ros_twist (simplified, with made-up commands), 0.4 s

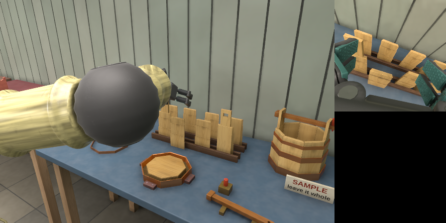R 864 -150 237, 76 35 -55, 42 -91 1, 112. Camera 274 -903 563, 54 75 -37, 80 -59 -3

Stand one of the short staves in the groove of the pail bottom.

twist: {linear: {x: 0.010, y: 0.007, z: -0.026}, angular: {x: -0.01, y: 0.13, z: -0.13}}
gripper: {position: 0.112}
